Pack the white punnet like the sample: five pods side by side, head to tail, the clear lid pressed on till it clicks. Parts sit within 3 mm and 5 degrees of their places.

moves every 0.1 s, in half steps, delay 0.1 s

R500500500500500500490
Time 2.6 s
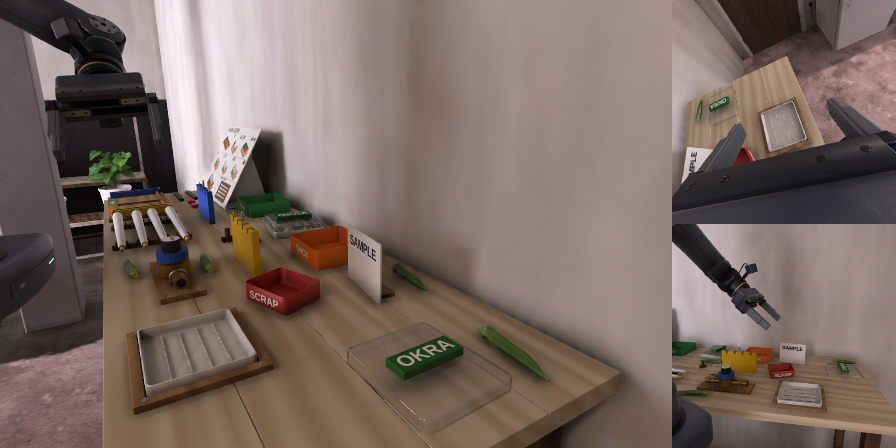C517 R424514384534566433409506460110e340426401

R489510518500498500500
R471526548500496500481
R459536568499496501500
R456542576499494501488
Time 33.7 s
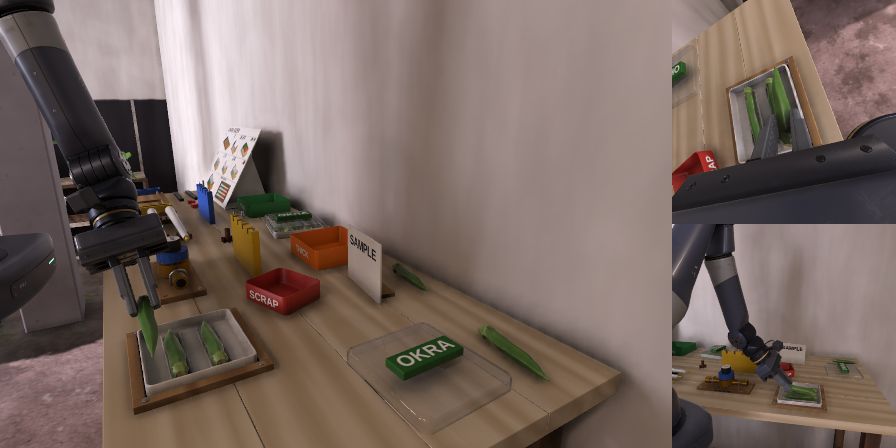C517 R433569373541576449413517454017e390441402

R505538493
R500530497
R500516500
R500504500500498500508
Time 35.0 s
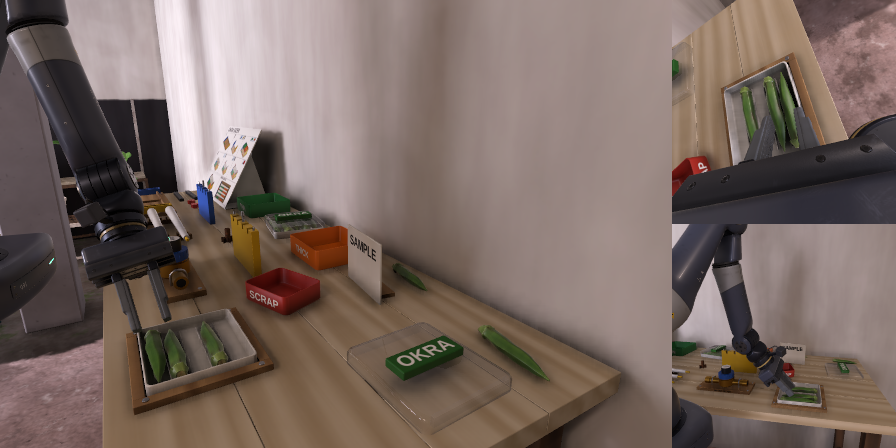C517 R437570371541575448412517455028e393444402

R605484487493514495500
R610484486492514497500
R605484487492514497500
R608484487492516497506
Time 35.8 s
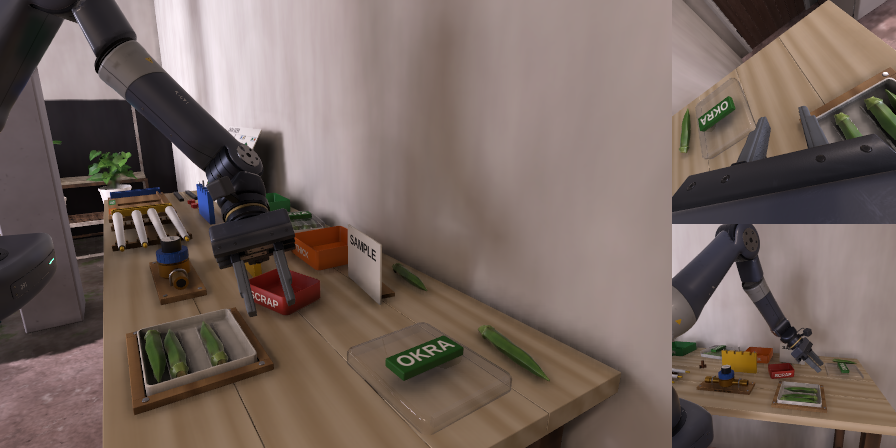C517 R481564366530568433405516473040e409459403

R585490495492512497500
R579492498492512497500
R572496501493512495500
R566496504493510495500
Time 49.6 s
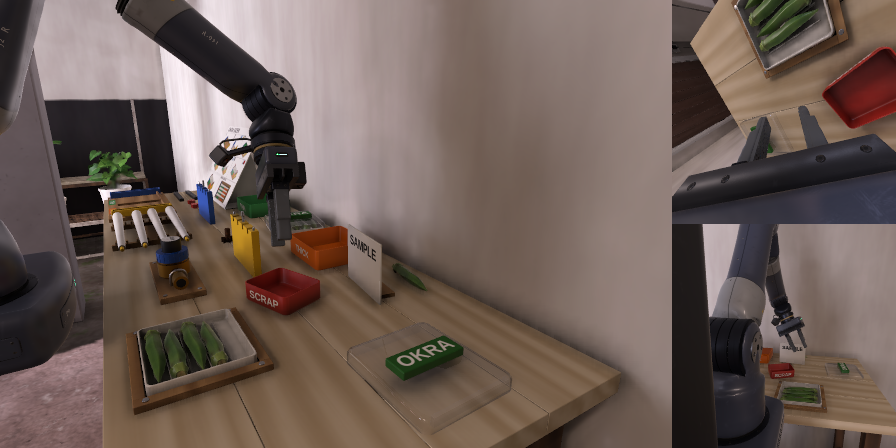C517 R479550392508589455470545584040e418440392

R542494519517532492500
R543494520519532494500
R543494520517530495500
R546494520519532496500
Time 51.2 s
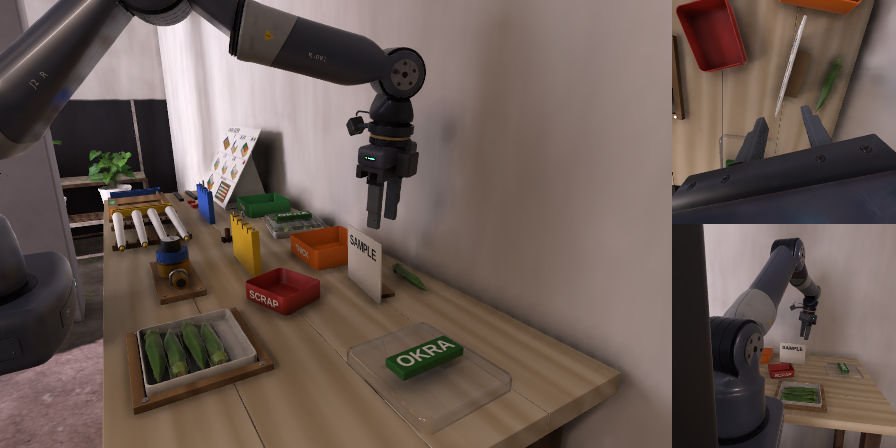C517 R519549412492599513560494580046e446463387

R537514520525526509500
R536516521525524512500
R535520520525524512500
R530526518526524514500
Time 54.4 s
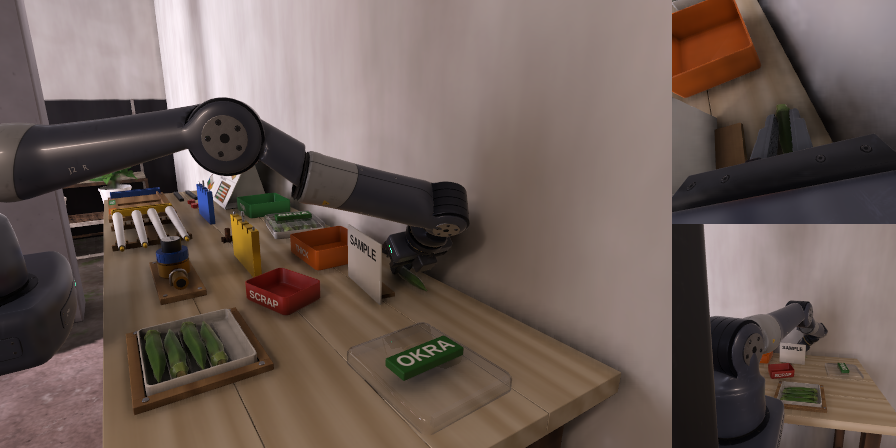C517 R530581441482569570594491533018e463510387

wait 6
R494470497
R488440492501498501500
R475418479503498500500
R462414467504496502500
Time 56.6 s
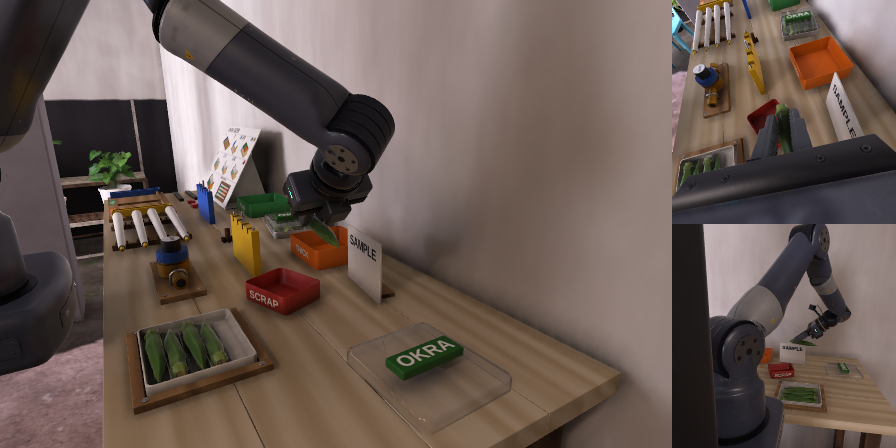C517 R485547402470559575590491543018e440455363

R425556436504494502500
R429558438503494503500
R430558439503494503500
R433556442503496503500
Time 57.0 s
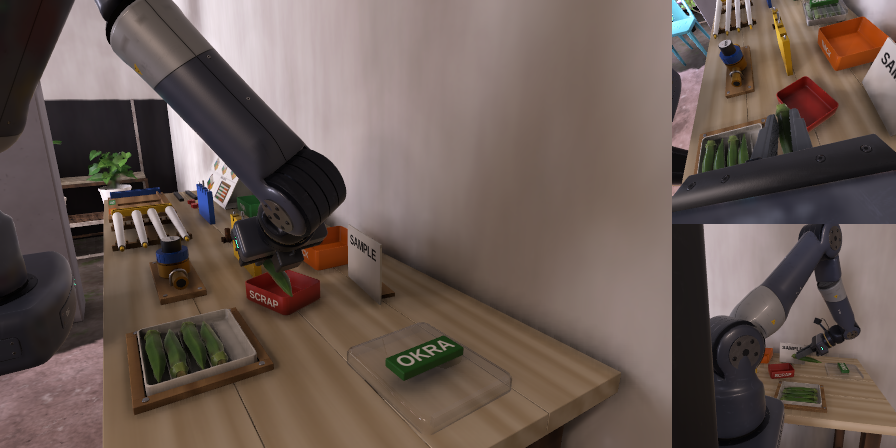C517 R470557390467556576589491545018e440456356

R445544453501496501500
R462530467
R479514484
hold
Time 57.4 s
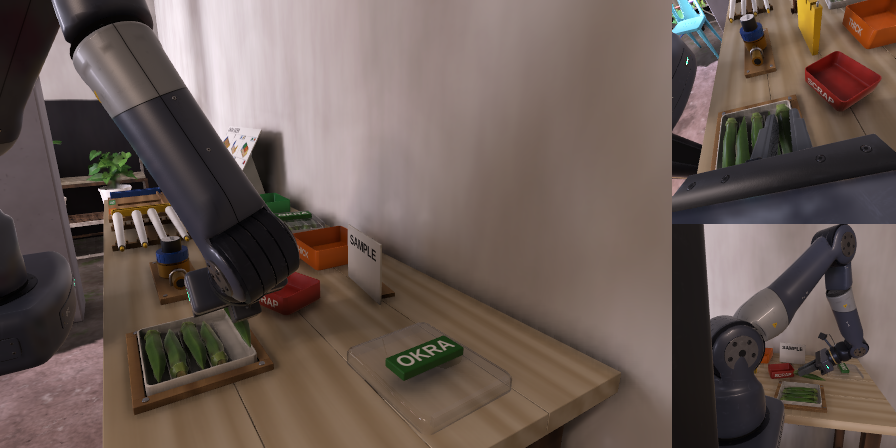C517 R458567380464554576588491548018e442461348

hold
hold
hold
R500500500
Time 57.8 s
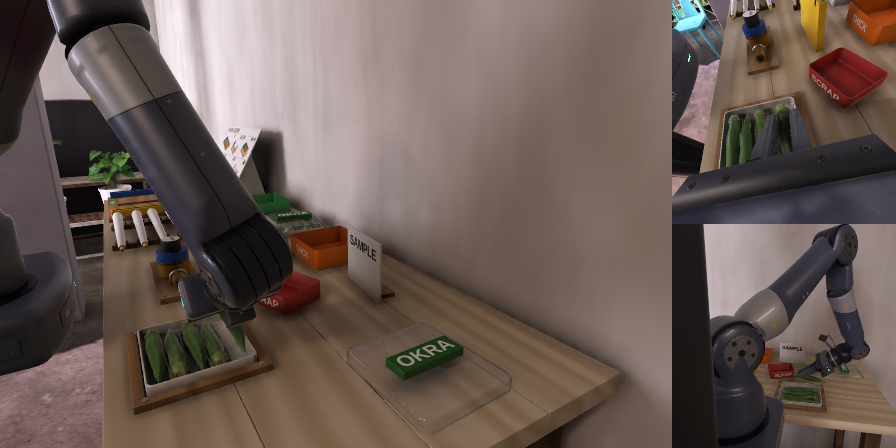C517 R458568380464554576587491548018e442461348

hold
hold
R500500500
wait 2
R489506521501500501500
R482516536
R482524536501502501500
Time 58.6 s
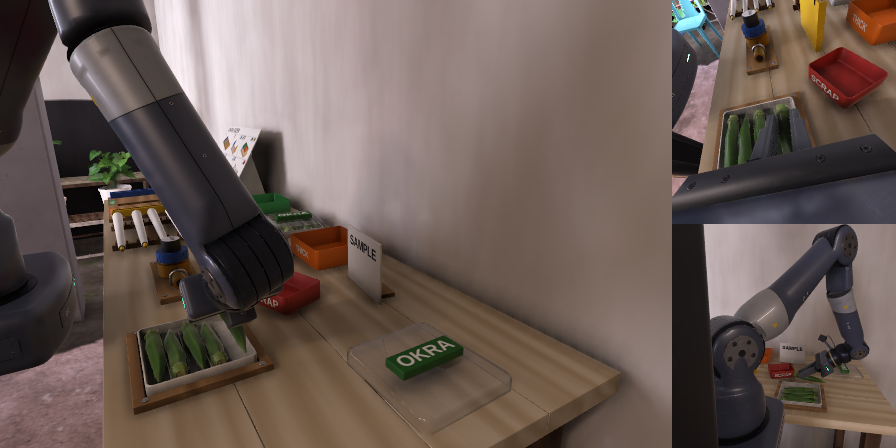C517 R457569382464554576588492548018e443461350

R486528526
R492528515
R497524506
hold
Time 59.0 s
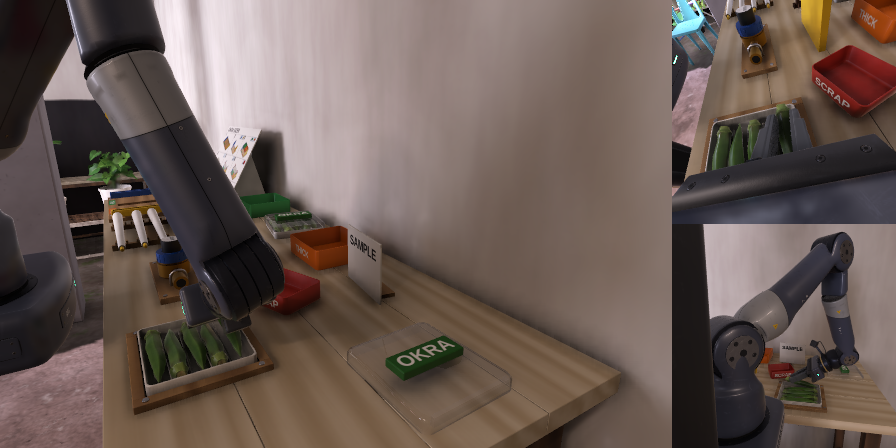C517 R454575387464553577588492547018e446465351

R500502500500500500507
hold
hold
hold
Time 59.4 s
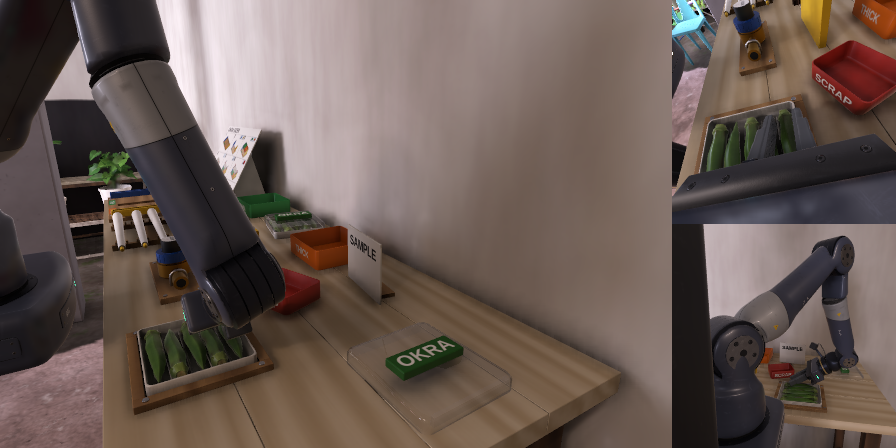C517 R455576387464553577588492547025e446466350

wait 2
R507478496499504499500
R522460491497512500505
R540466485494524500500
R556480481494534500507
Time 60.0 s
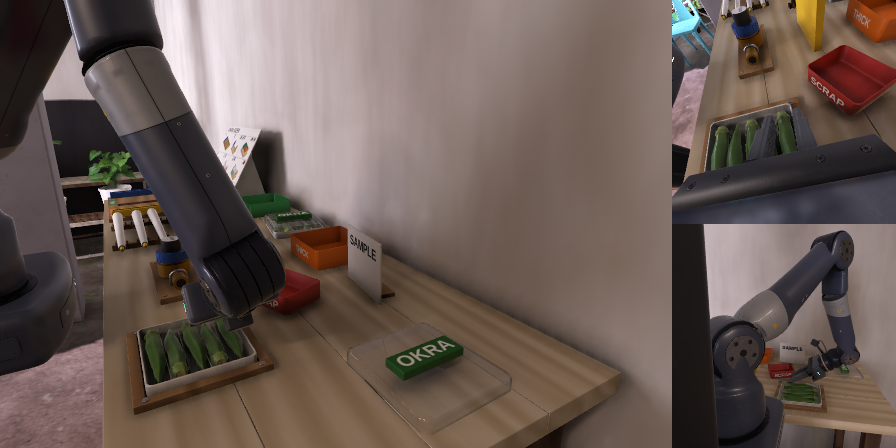C517 R457572386467554577590492543027e444462350

R565486479493538498500
R567486476493538498504
R565486476493536501500
R565488476493538501503
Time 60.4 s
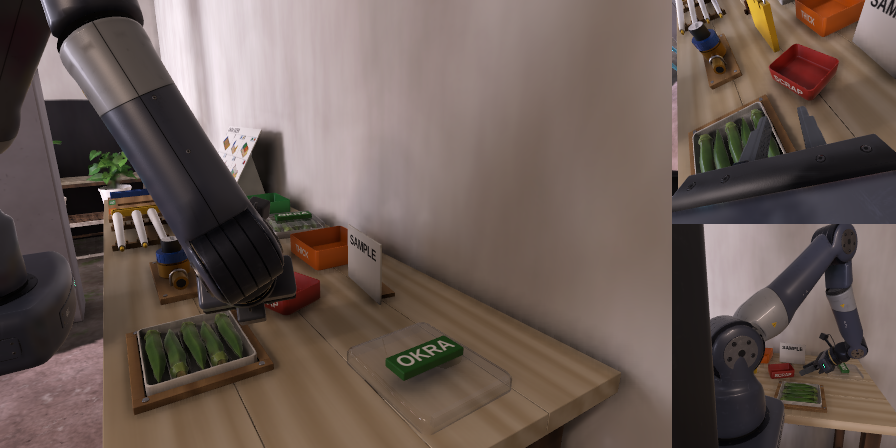C517 R472568381491559580599494515038e439458347

R565488476493538501500
R565488476493538501504
R565488473493538501500
R562490473491536502504
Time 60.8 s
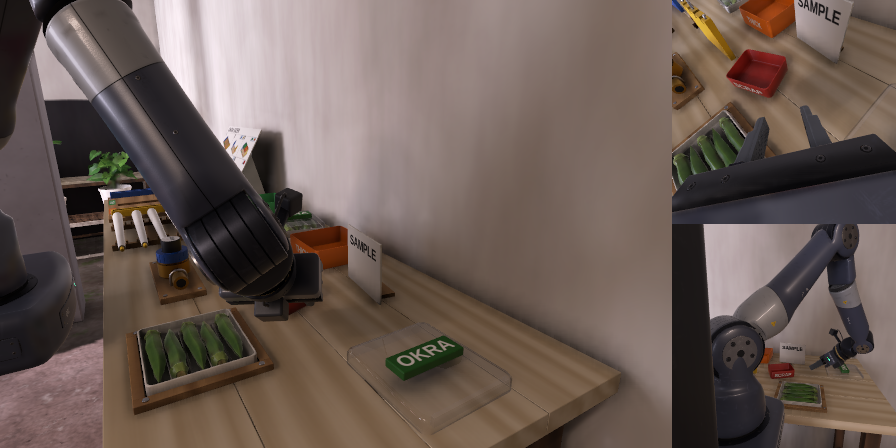C517 R486566376512563577599496488045e437456347

R562490473493538504500
R562490476494538503503
R560490474494538503500
R559492475493536504504
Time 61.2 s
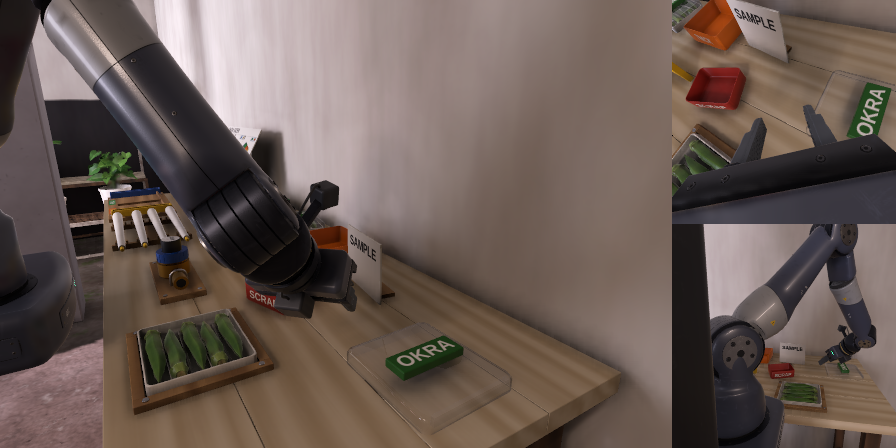C517 R500564370531568567592497461052e436455348

R558494474494536505500
R558496474494538505503
R555498474494538505500
R551498475494538505505
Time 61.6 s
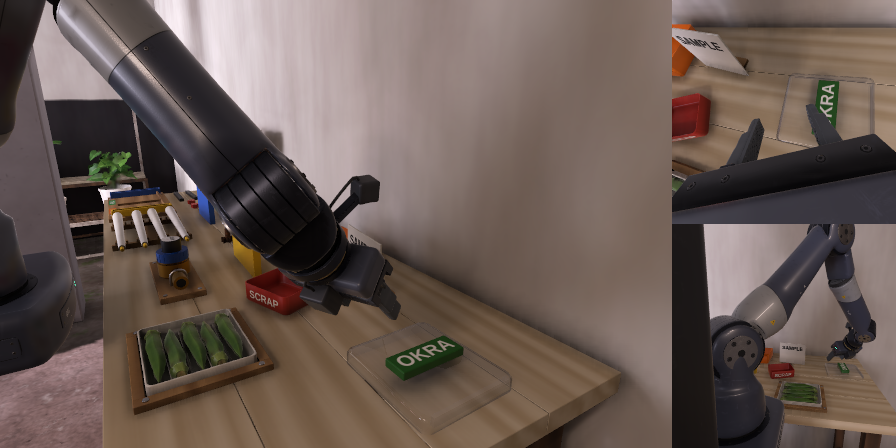C517 R513563364544572553578499437059e437454350

R548502475497538506500
R540508479497534506500
R527514486497528506500
R514516492497522503500
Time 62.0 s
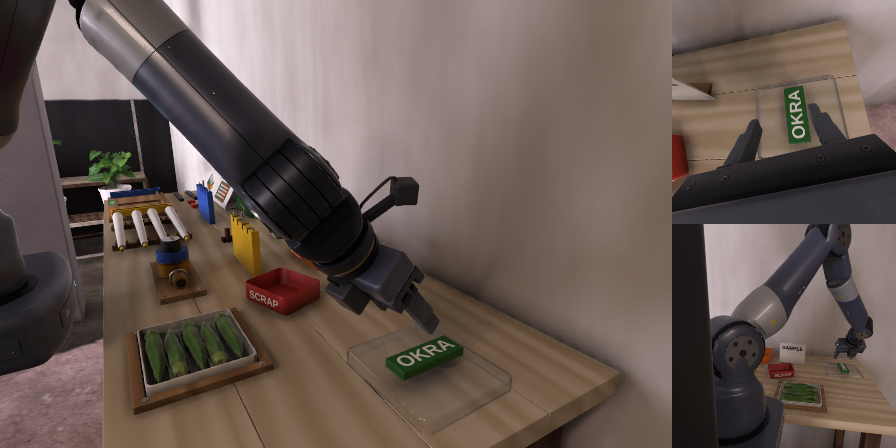C517 R522564359552575540560500420064e438455352

R504510496
hold
R499498499500500500500
hold
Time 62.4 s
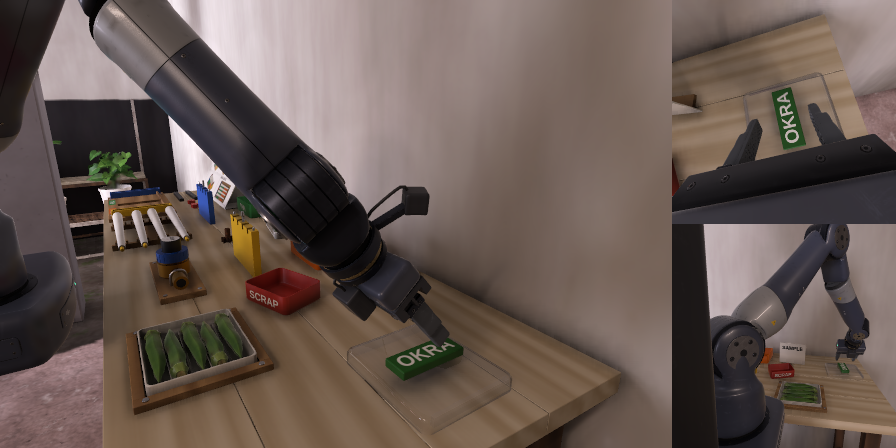C517 R524566358555577534552500415064e439456353

hold
R511524509
R523548517500502500492
R522554515
R512544510
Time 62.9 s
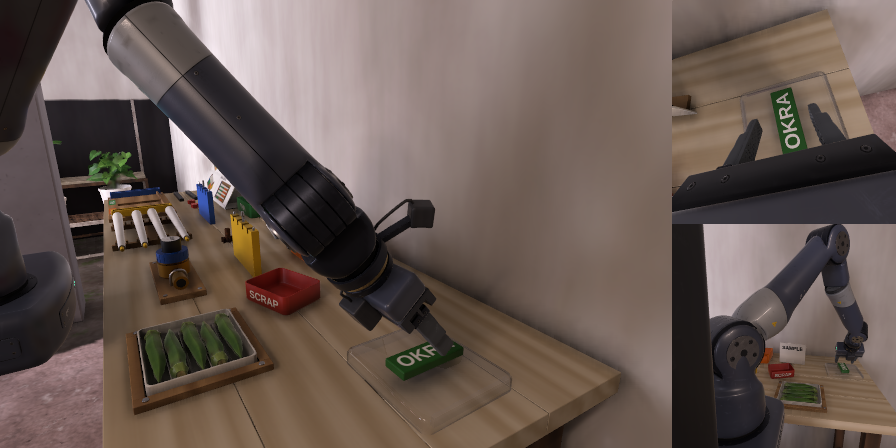C517 R527572360555577533552500414061e443460353

R504524504
hold
hold
R499498499500500500477
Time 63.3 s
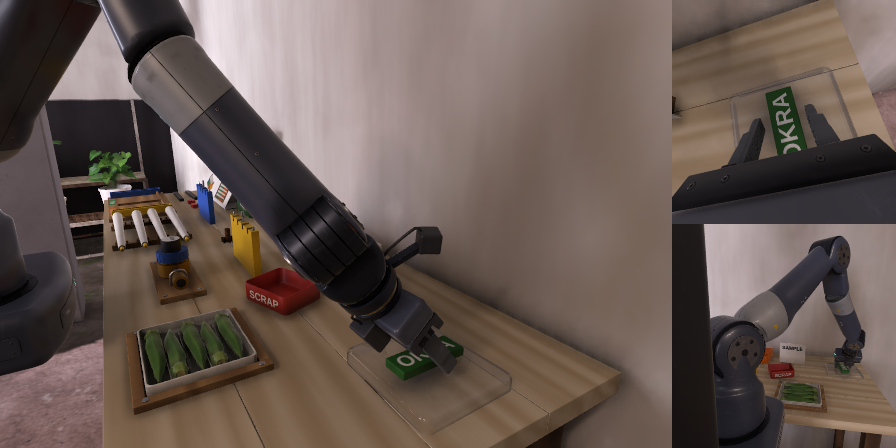C517 R529578361555577533552500414056e447465353

hold
hold
hold
hold
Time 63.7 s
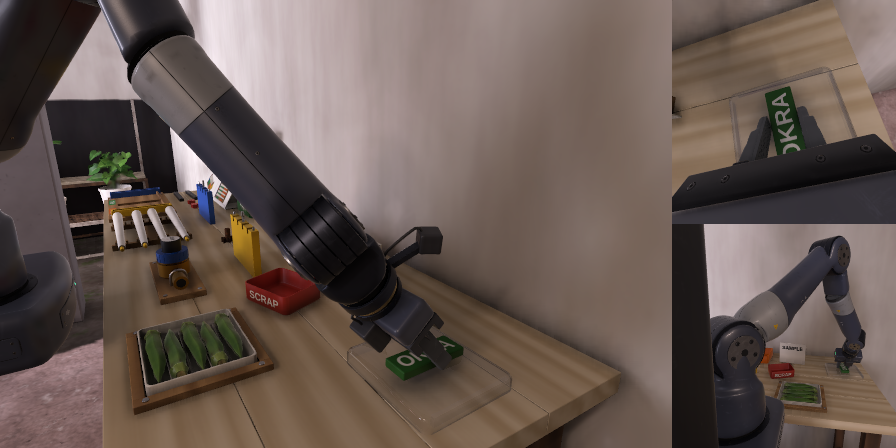C517 R529578361555577533552500414036e447465353

hold
R494474500500500500496
R486450502
R453450505
R420462511
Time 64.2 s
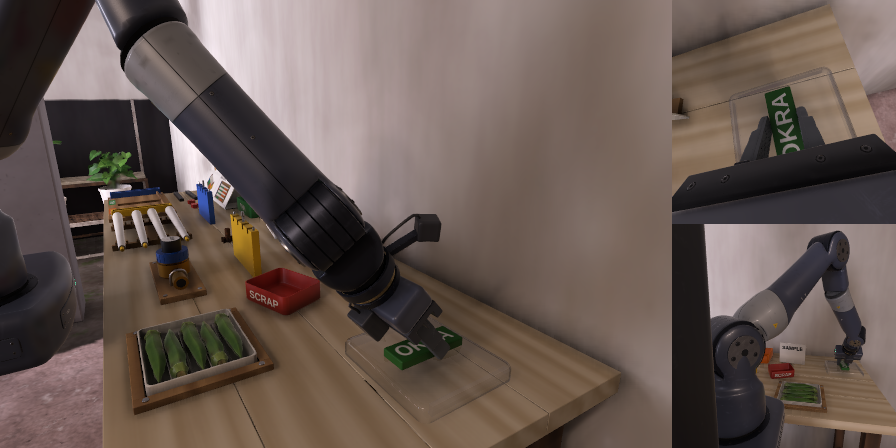C517 R527571361555577533552500414035e442458354

R403472513
R399478514
R399480514500502500500
R399482514
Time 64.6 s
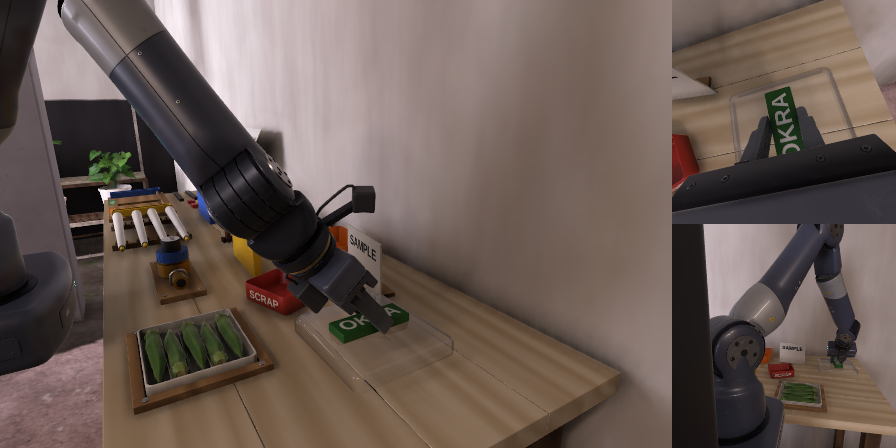C517 R506566364555577533551500414035e430446356

R400486513
R398488513
R399492514501500501500
R402494514
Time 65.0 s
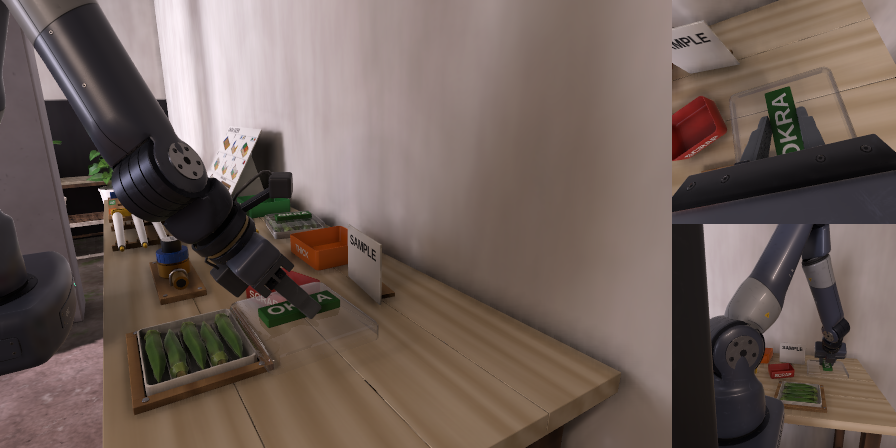C517 R484562367556577532550500414035e418439357

R400498513
R398504513500502500500
R403512513
R409516513
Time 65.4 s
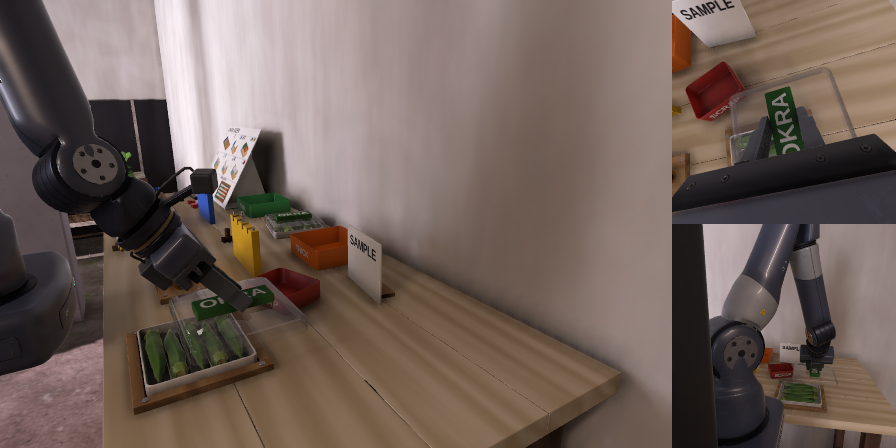C517 R462562370556576532549500413035e411435357

R430514510
R452514507
R476510503
hold
